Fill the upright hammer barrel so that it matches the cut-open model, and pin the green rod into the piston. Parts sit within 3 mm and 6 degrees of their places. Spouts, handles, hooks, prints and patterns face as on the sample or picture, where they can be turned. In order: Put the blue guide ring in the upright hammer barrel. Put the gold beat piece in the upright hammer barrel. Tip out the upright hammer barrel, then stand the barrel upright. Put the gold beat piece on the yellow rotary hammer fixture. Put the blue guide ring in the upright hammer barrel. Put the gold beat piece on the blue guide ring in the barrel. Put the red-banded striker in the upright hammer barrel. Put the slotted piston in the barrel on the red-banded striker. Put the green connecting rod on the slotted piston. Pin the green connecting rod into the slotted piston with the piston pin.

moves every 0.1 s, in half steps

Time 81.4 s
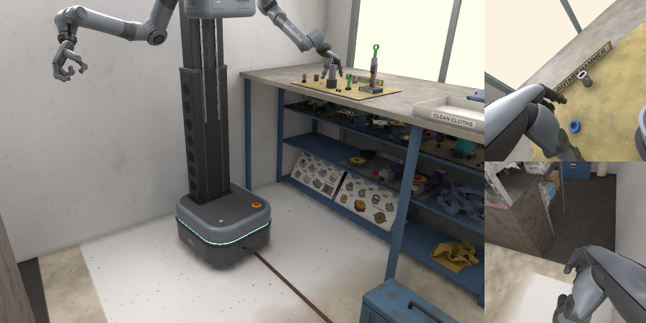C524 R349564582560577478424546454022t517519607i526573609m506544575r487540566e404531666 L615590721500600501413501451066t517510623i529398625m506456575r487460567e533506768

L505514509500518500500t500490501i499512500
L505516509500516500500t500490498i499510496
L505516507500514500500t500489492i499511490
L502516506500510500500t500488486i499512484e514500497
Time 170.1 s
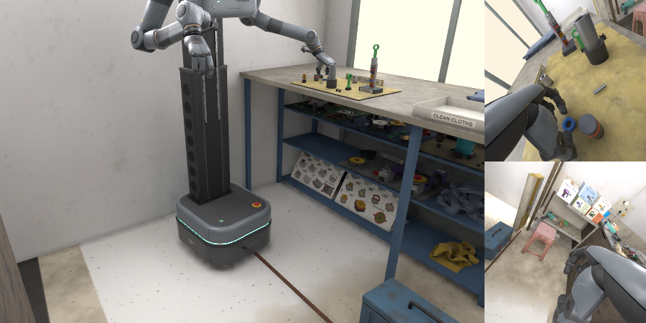C524 R468560554499600500531500405022t517519607i526573609m506544575r487540566e399537641 L611598735501600499421501561015t517476608i526432609m506456575r487460567e510518760

L499508503t500498500i500505500
Li500505500
Lt500497500i500505500
L499502503t500496500i500503500
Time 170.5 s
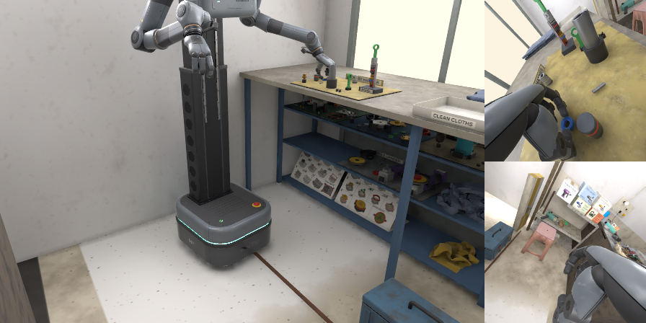C524 R468560554499600500531500405022t517519607i526573609m506544575r487540566e399537641 L611599735501600499421501561011t517474608i525438609m506456575r487460567e510519760

Lt500497498i500503498m500500499r500500499
Lm500500497r500500498
Lt501496498i500505498r500500497
Lt501496499i500506498m500500497
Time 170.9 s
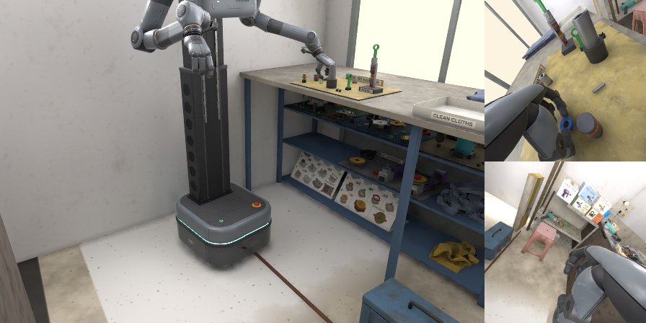C524 R468560553499600500531500405022t517519607i526573609m506544575r487540566e399537641 L611599735501600499421501561010t517473607i525437609m506456573r487460565e510519760

Lt501495499i499507498m500500497r500500497
hold
L499500503t501494497i499508496m500500497r500499498
L498482501500502500500
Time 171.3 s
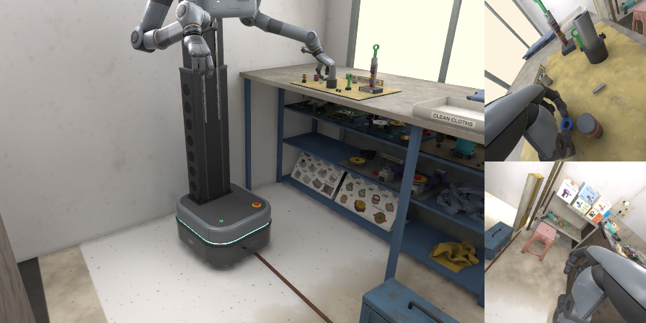C524 R468560553499600500531501405022t517519607i526573609m506544575r487540566e399537641 L611598735501600499421501561009t517473608i525438610m506456570r487460562e510518760

R499500503 L499460496499506498500t501492497i499509496m500500498r500499498
L498440479499512498500
L498428462500516500500t502491496i499510495m500500498r500499498
L497430443500520500500
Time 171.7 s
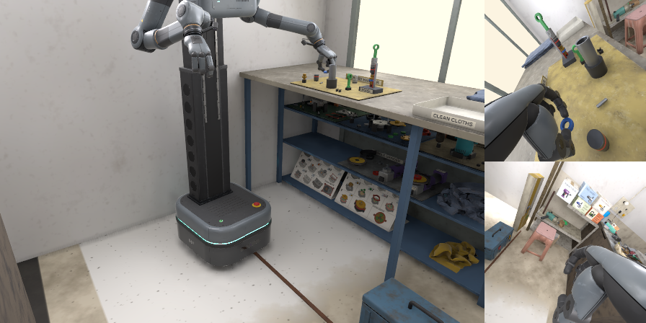C524 R468560554499600500531500405022t517519607i526573609m506544575r487540566e399537641 L611588732502600499425502566009t516473608i525438610m506456568r487459560e509513764

L496438429498520501500t502490496i499511494m500499498r500499498
L497446420499520503500t502489495i499512493m500499498
L497452415500522500500
L497460411500522500500
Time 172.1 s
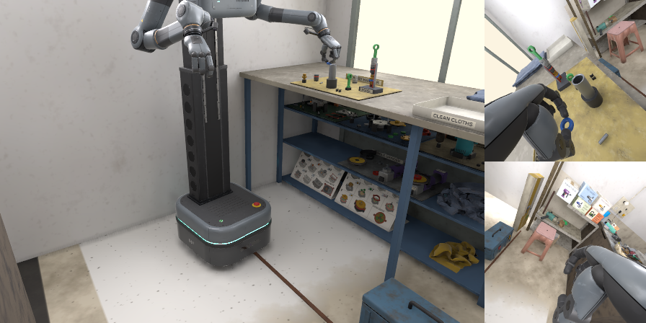C524 R468560553499600500531500405022t517519607i526573609m506544575r487540566e399537641 L610573713502600499438501578010t516473608i525438610m506455565r487457558e513511766

L497468411498520501500
L497478415498518501500t503488495m500500499r500500499
L497488426498516501500
L497506449500512500500
